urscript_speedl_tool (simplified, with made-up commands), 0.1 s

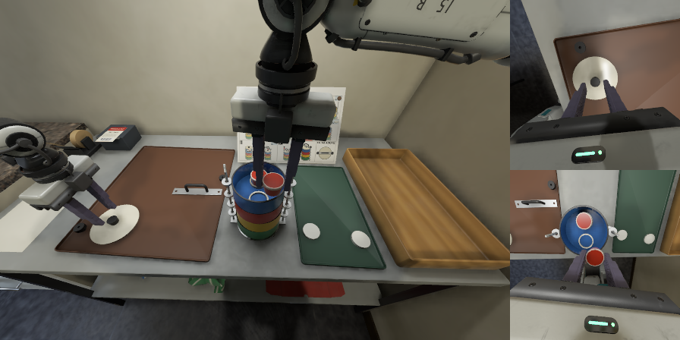R 36 252 221, 0 100 0, 98 0 -19, 43. L -434 434 257, 1 100 0, 5 0 100, 42. Base. Head 0 45. Camera 502, 0 71 71, 100 0 0

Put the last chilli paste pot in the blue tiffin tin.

right: speedl(in_tool([0.044, -0.096, 0.043, 0.00, 0.00, 0.00]), a=5)
right: rq_move(176)
left: speedl(in_tool([0.000, 0.000, 0.000, 0.00, 0.00, 0.00]), a=5)
left: rq_move(171)
set_base([0.000, 0.000, 0.00])
set_head([0.00, 0.00])
